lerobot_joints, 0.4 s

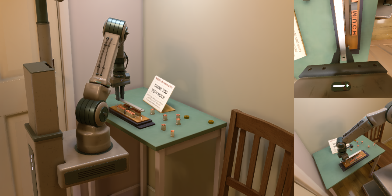R joints -35 32 23 102 -16 50 -33, 369 407 71, 1 0 -100, -99 -16 0, 17. Torso joints 449. Base. Camera -496 -1549 843, 44 83 -34, 88 -47 0
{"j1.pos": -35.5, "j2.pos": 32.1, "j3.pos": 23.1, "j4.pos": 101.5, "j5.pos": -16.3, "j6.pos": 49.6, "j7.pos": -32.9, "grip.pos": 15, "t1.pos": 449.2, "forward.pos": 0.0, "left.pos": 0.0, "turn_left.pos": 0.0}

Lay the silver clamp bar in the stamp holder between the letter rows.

{"j1.pos": -33.9, "j2.pos": 28.3, "j3.pos": 23.4, "j4.pos": 108.6, "j5.pos": -15.6, "j6.pos": 46.1, "j7.pos": -32.7, "grip.pos": 0, "t1.pos": 449.2, "forward.pos": 0.0, "left.pos": 0.0, "turn_left.pos": 0.0}
